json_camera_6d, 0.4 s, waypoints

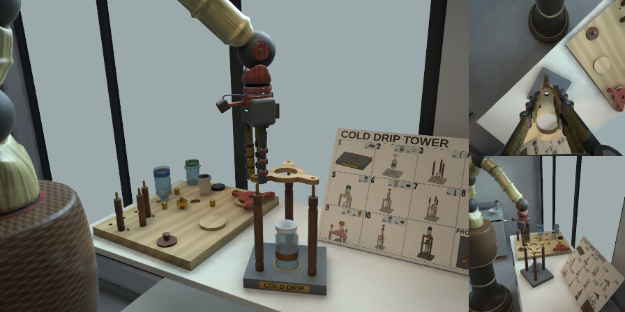R 58 39 937, 4 95 30, -31 -27 91, 27. Base. Camera 1403, -4 -96 -29
{"arm": {"position": [0.058, 0.039, 0.937], "rotation": [-0.950, 0.127, -0.284, -0.309, -0.271, 0.912], "gripper": 0.027}, "base": [0.000, 0.000, 0.000]}

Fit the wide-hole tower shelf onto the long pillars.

{"arm": {"position": [0.059, 0.053, 0.941], "rotation": [-0.950, 0.129, -0.283, -0.309, -0.270, 0.912], "gripper": 0.015}, "base": [0.000, 0.000, 0.000]}
